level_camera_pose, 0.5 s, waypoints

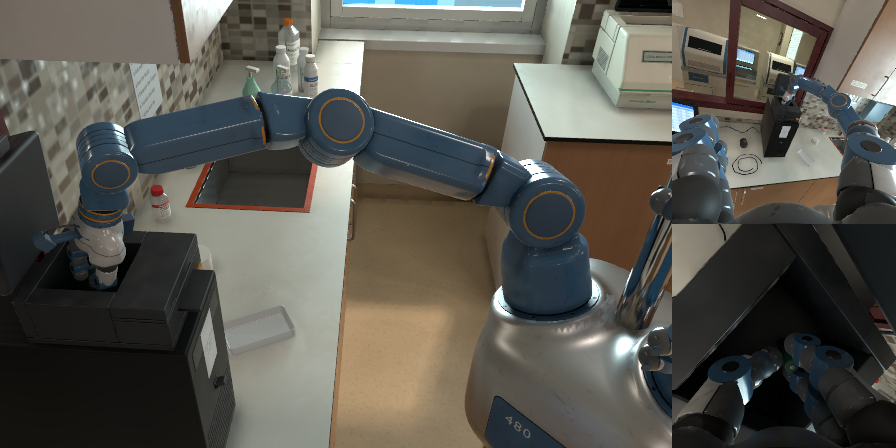R -365 610 688, -32 95 5, -58 -24 78, 0, tips 0 -13 115, 16 10 119, -16 10 119. L 279 329 371, -94 7 34, 29 -34 89, 115, tips 0 72 116, 15 -71 117, -15 -71 117. Camera 1064, 0 60 80, 100 0 0
R409652422468595505442476578000t500500500i500500500m500500500 L570582343406507534529466589115t500500500i500500500m500500500

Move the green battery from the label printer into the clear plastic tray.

R416631421449586503448467579000i500499500m500499500
